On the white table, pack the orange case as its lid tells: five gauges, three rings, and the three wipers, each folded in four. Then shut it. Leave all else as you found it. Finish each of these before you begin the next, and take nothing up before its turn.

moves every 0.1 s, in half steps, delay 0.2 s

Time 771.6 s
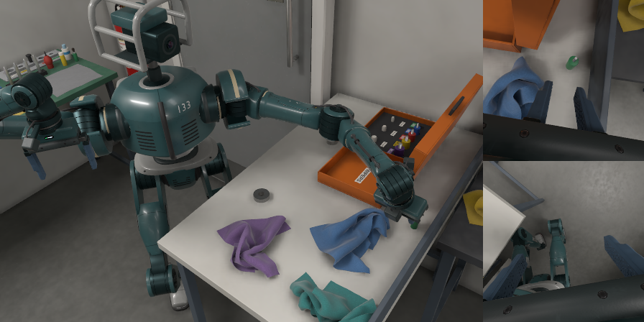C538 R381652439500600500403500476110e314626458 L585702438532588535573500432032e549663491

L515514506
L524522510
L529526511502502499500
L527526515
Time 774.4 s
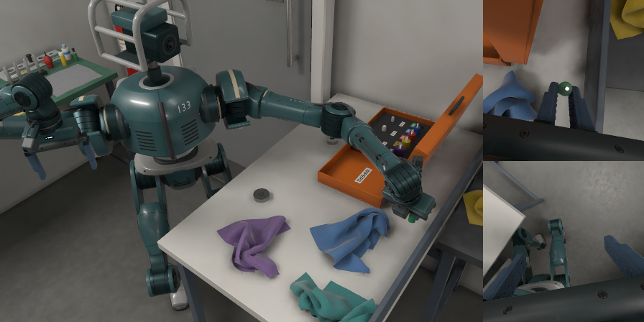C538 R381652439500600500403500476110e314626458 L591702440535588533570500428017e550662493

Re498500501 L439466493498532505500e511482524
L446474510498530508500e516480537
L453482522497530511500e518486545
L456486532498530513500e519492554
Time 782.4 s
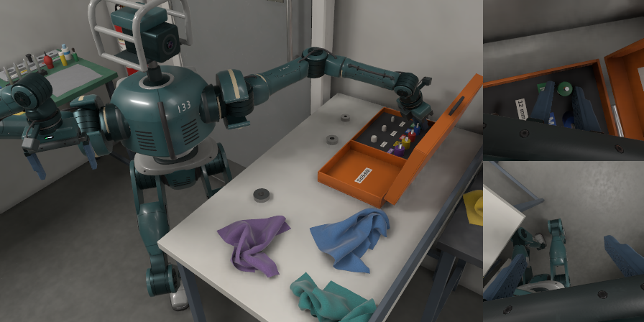C538 R381652439500600500403500476110e314625458 L634712553543587521544500410027e542656574

L482426501
L471436505498506505500
L461454513499512510500
L457472517499518514500
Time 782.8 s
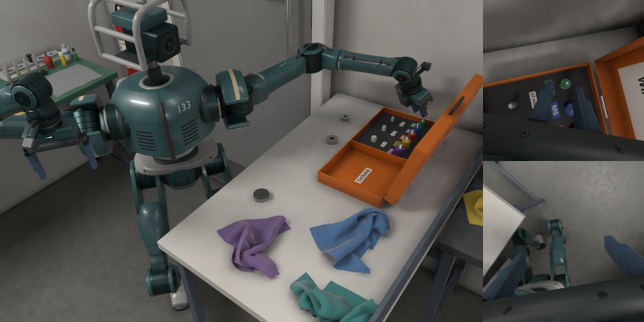C538 R381652439500600500403500476110e314625458 L630698554543588521543500410027e541654577

L453486518497522520500
L449494520497522520500
L446496522497522520500
L444498523497524520500
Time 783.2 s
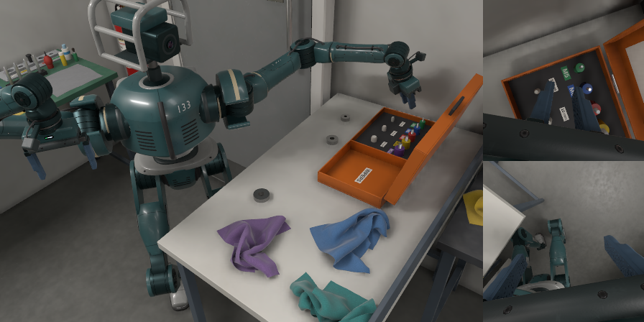C538 R381652439500600500403500476110e314625458 L620693557535593514530503405027e535652582

L444498523497524520500
L444498523497522520500
L445498524497522520500e472504520
L445498524497524520500e476506518
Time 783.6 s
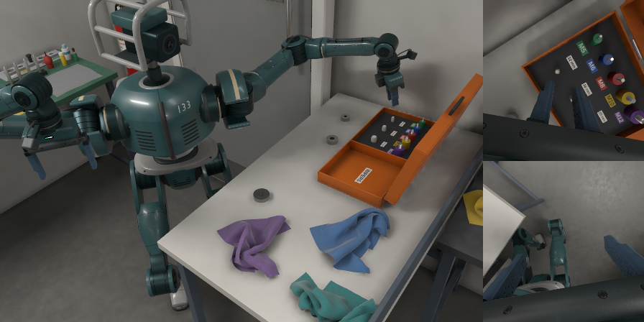C538 R381652439500600500403500476110e314625458 L608692562523597507512504401027e528652588

L442496524497524520500e478506517
L442496524497522520500e473498517
L447498523497522520500
L458498519498518517500
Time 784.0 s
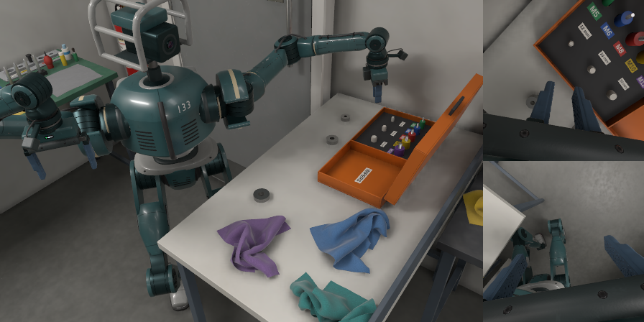C538 R381652439500600500403500476110e314625458 L596692567510599502493503400027e522653593

L472498511499512510500
L487498505
hold
hold
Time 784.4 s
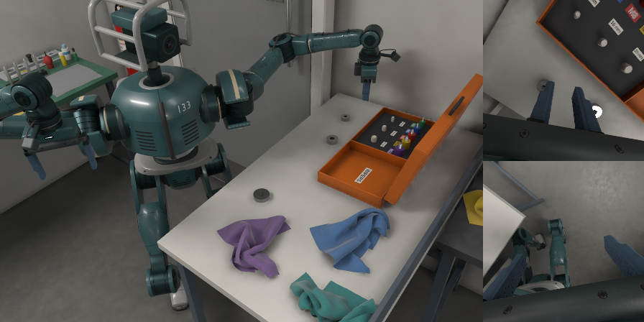C538 R381652439500600500403500476110e314626458 L587691571500600500481500402027e518652595

hold
L502502499501500502500
L503502494 B500499503
L507500487500502500500 B501499506
L508498482500504500500 B501498509
L512500477500506500500 B501498511
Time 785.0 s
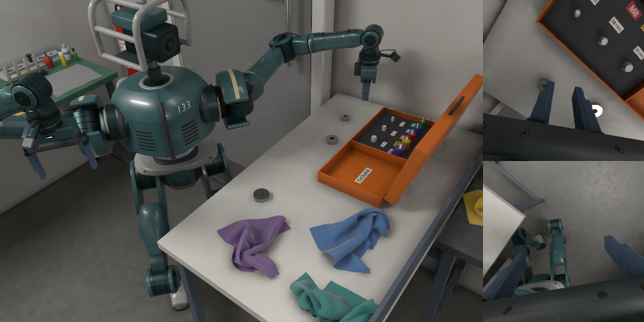C538 R381652439500600500403500476110e314626457 L587691571499600500482500402027e518652595

L513500474500506500500 B501497514
L515500469500506500500 B502497516
L516500463500506500500 B502496518
L519500460500508500500 B502496519
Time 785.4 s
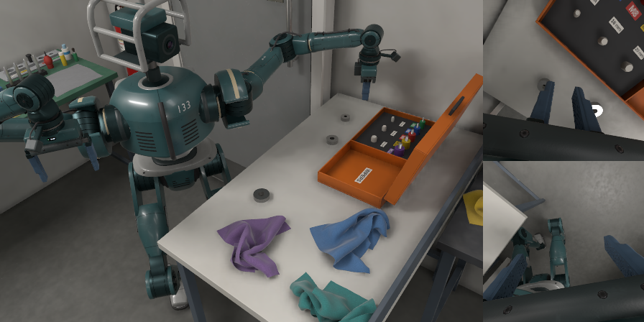C538 R384652437500600500404500473110e316626453 L588691571500600500481500402027e519651596

L520500459500508500500 B502495521
L521500456500508500500 B503495522
L522500453499510498500 B503495523
L522500453499510498500 B502496523
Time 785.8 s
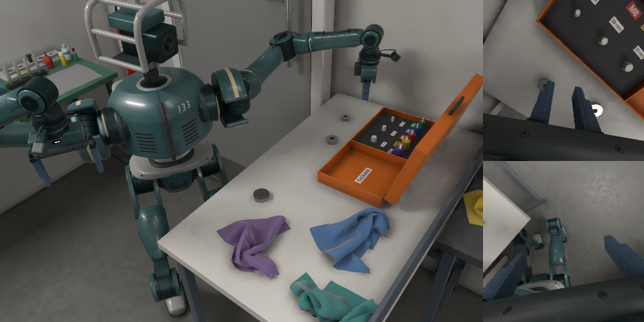C538 R387652434500600500406500467110e319626446 L587691571499600500481500402027e519651597

L521500456500508500500 B502496522
L519502457500508500500 B502496521
L519502457500508500500 B503495521
L518500462500508500500 B502495520
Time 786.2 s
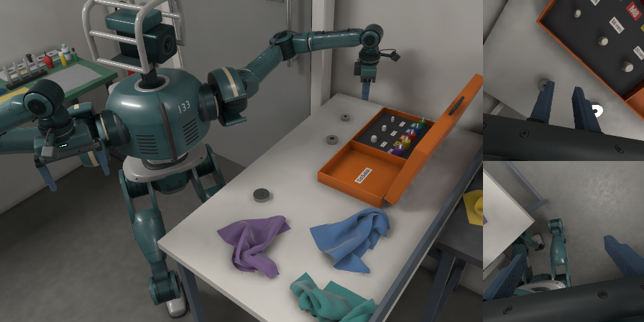C538 R393652430500600500408500460110e324626435 L588691571500600500481500402027e519651598

L517498465500508500500 B502496518
L515500469500506500500 B502497516
L513502474500504500500 B502498513
L511500478500504500500 B501498511
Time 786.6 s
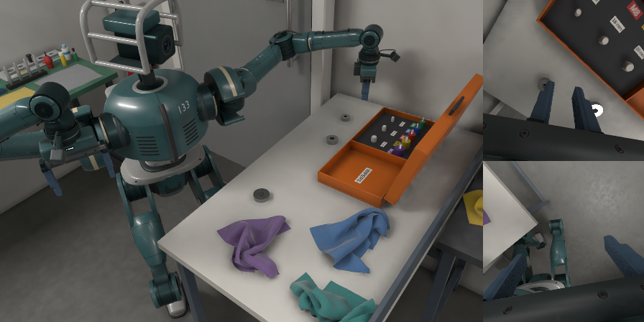C538 R396652427500600500411500455110e327626430 L587691571500600500481500402027e519651598

L507500484500504500500 B500498508
L504500491 B500499505
hold
L502500499
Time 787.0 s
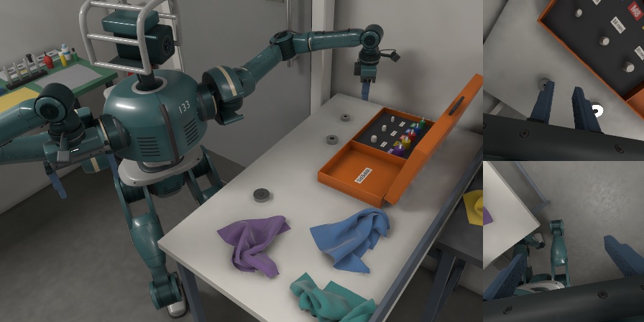C538 R399652426500600500412500452110e330626426 L587691571499600501482500402027e519651598

hold
hold
hold
L489506509500502500529
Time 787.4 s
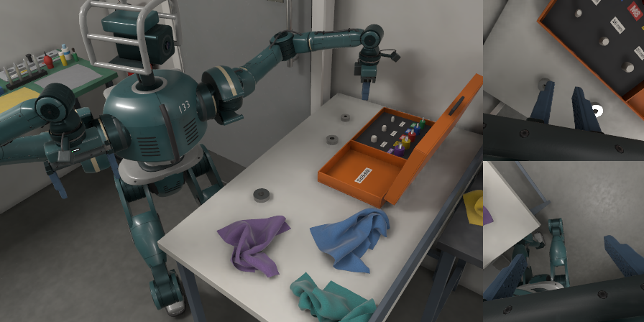C538 R399652425500600500412500452110e330626426 L588691571499600500482500402027e519651598

L476512518500504500500
L466518529500508500500
L461522533500508500500
L457522534498508501500
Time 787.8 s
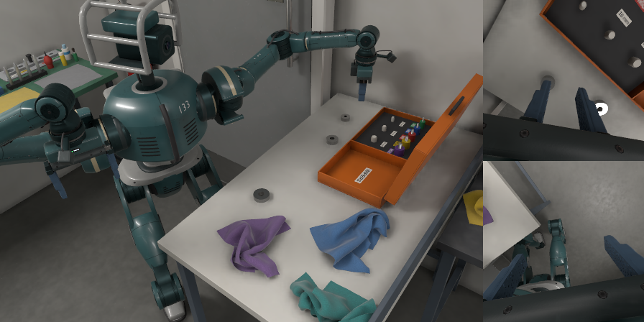C538 R399652425500600500412500452110e330626426 L584693574500600501479500402041e516651600

L459520533498508501500
L468516525500506500500
L479512516500504500500
L489506509
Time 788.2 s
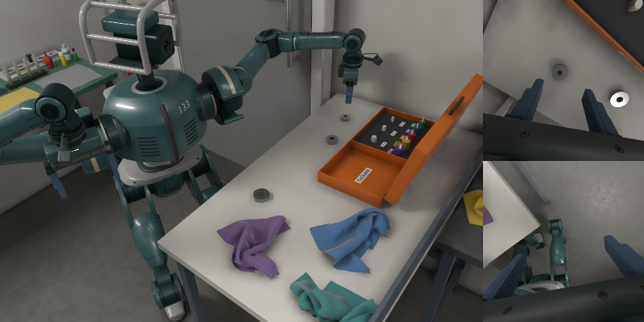C538 R399652425500600500412500452110e330626426 L575698581500600500474500404056e506651606

L497502502500502500500
hold
hold
L500510500500500500494
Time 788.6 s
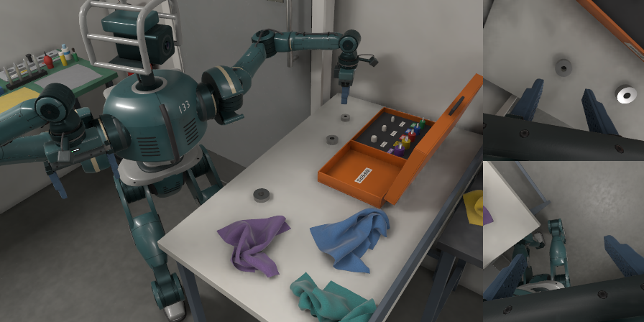C538 R399652425500600500412500452110e330626426 L573699583500600500472500404056e503652608

L501524502
L503536501
L503544501
L503546501
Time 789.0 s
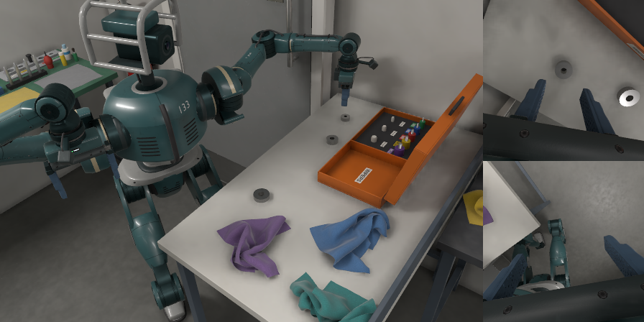C538 R399652425500600500412500452110e330626426 L573702583500600500472500404050e503652608

L503546501e503520501
L502546499e503520501
L502544499
L500534500
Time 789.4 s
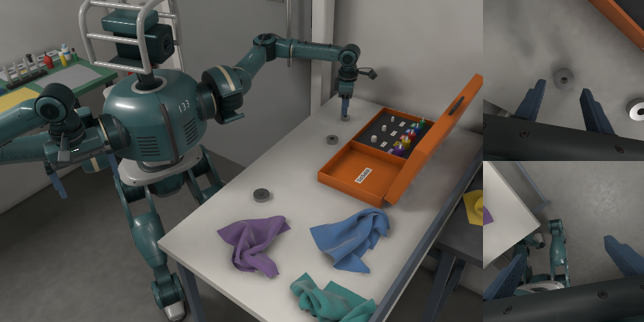C538 R399652425500600500412500452110e330625426 L574713583500600500472500404050e503655608

L500522500
L500510500
hold
hold
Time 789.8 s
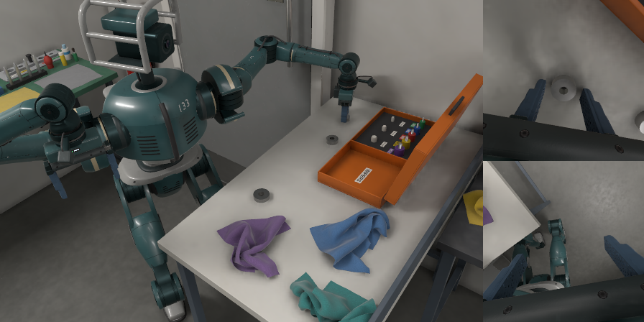C538 R399652425500600500412500452110e330625426 L574719583500600500472500404050e504657608

L500500500499500498475
hold
hold
hold
hold
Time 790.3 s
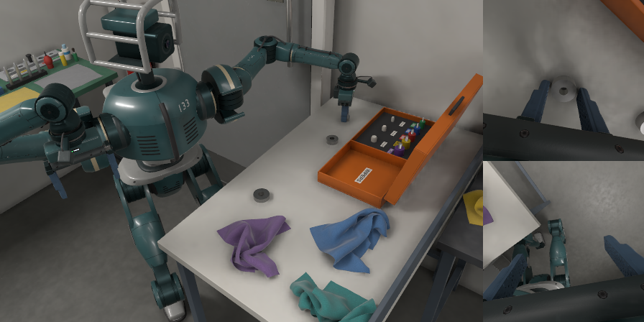C538 R399652425500600500412500452110e330625426 L574719583501600500472500404035e503657608

hold
hold
L500500500498500501490
hold
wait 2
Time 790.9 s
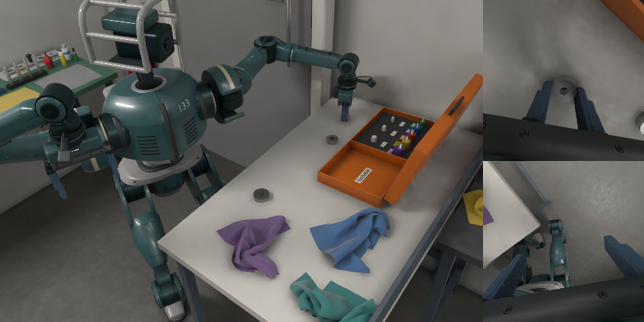C538 R399652425500600500412500452110e330625426 L574719583500600499472499404032e503657608

hold
L500480500
L500458500
L500438500
L502428499
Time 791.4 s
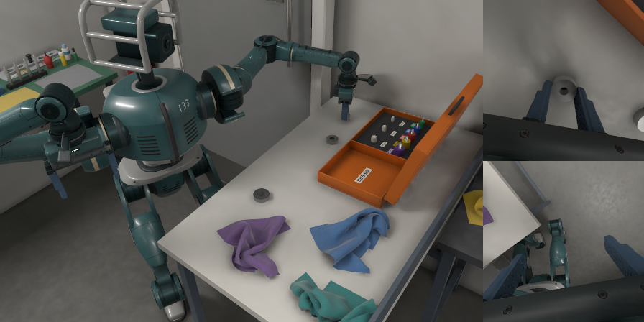C538 R399652425500600500412500452110e330625426 L574716583500600499472499404032e503657608

L513426495
L527434487503500501500
L547456478
L562478472
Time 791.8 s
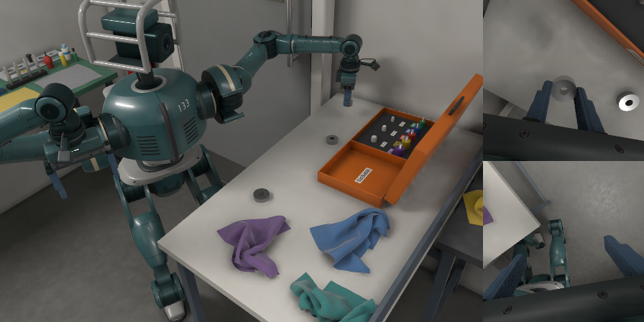C538 R399652425500600500412500452110e330625426 L576701582500600499472499404032e504653607

L570492470
L570496470
L572498469
L573500470
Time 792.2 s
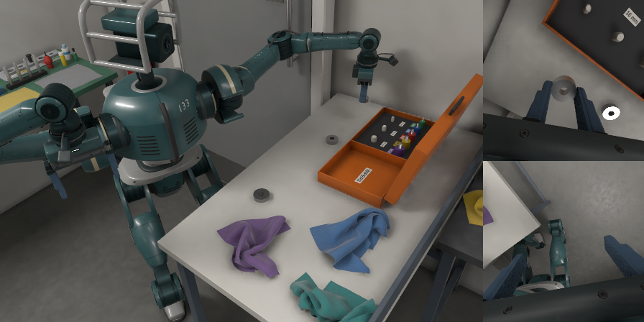C538 R399652425500600500412500452110e330625426 L590696576499600500472500404032e517651600

L573500470502498499500
L568498471
L553498477
L535500485
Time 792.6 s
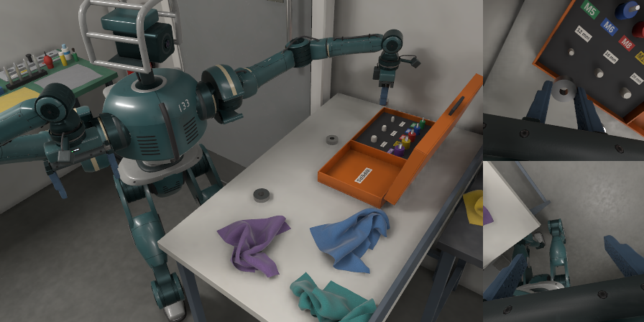C538 R399652425500600500412500452110e330625426 L605696569499600500472500404032e531653586

L517500493
hold
hold
L501510502
